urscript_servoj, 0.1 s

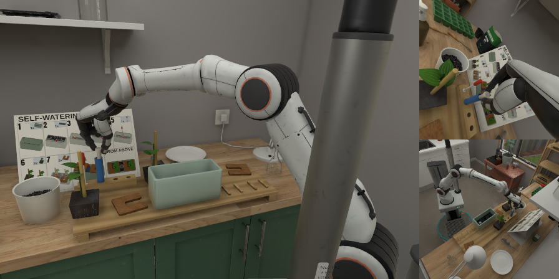R joints -51 33 68 -6 39 -33, 553 634 204, 24 3 -97, 37 92 12, 8, tips 22 44 176, 22 84 178, 9 62 96, -14 57 86, -30 57 77. Torso joints 527. Base. Camera -339 318 579, 93 -6 -35, -5 -100 5
servoj([-0.8889, 0.5678, 1.1882, -0.1019, 0.6876, -0.5773])
rq_move(241)
set_thumb([0.022, 0.044, 0.176])
set_index([0.022, 0.084, 0.178])
set_middle([0.009, 0.062, 0.096])
set_ring([-0.014, 0.057, 0.086])
set_little([-0.030, 0.057, 0.077])
set_torso([0.527])
set_base([0.000, 0.000, 0.0000])

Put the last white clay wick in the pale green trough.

servoj([-0.8548, 0.5280, 1.1771, -0.0077, 0.7772, -0.7684])
rq_move(255)
set_thumb([0.022, 0.053, 0.174])
set_index([0.023, 0.076, 0.176])
set_middle([0.009, 0.062, 0.093])
set_ring([-0.014, 0.058, 0.083])
set_little([-0.030, 0.058, 0.075])
